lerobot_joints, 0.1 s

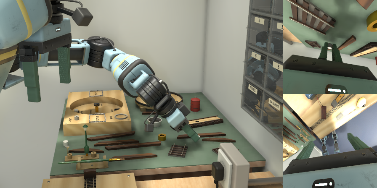R joints 136 25 -67 102 -68 115 -95, 422 -95 1119, 0 0 -100, 0 -100 0, 110. L joints 113 55 -97 98 41 -64 81, 649 374 829, 62 25 -75, -37 93 0, 15. Torso joints 359. Base. Camera 756 -687 1316, -24 92 -31, 97 25 0
{"right_j1.pos": 136.0, "right_j2.pos": 24.5, "right_j3.pos": -66.6, "right_j4.pos": 101.9, "right_j5.pos": -67.9, "right_j6.pos": 115.1, "right_j7.pos": -94.6, "right_grip.pos": 100, "left_j1.pos": 112.6, "left_j2.pos": 55.1, "left_j3.pos": -97.4, "left_j4.pos": 98.1, "left_j5.pos": 41.0, "left_j6.pos": -64.4, "left_j7.pos": 80.6, "left_grip.pos": 14, "t1.pos": 359.3, "forward.pos": 0.0, "left.pos": 0.0, "turn_left.pos": 0.0}

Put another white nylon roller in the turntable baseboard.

{"right_j1.pos": 135.9, "right_j2.pos": 24.6, "right_j3.pos": -66.6, "right_j4.pos": 102.0, "right_j5.pos": -68.0, "right_j6.pos": 115.0, "right_j7.pos": -94.6, "right_grip.pos": 100, "left_j1.pos": 115.5, "left_j2.pos": 58.8, "left_j3.pos": -97.3, "left_j4.pos": 100.2, "left_j5.pos": 48.9, "left_j6.pos": -63.0, "left_j7.pos": 72.1, "left_grip.pos": 10, "t1.pos": 360.0, "forward.pos": -0.1, "left.pos": -0.1, "turn_left.pos": 0.0}
